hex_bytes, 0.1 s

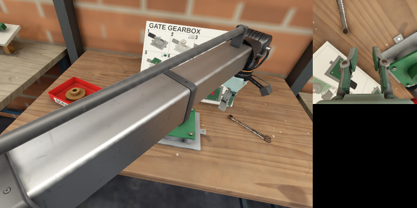R 283 421 476, 0 100 0, -72 0 -69, 32. Base. Camera 512, 4 68 74, 100 -6 0

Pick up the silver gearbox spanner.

89F770861800800800ABE800800800
